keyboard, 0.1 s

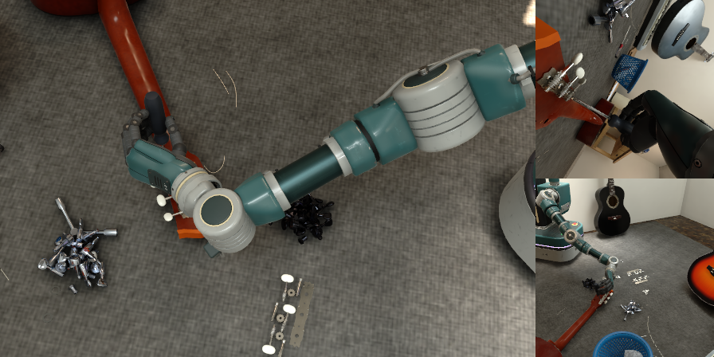R -102 862 531, -3 24 97, -100 6 -4, 18, tips 3 28 123, 21 60 125, 4 63 126, -13 64 124, -28 60 109. Camera 1004, 7 88 46, 100 -8 0

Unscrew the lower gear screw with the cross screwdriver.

> q2 x15
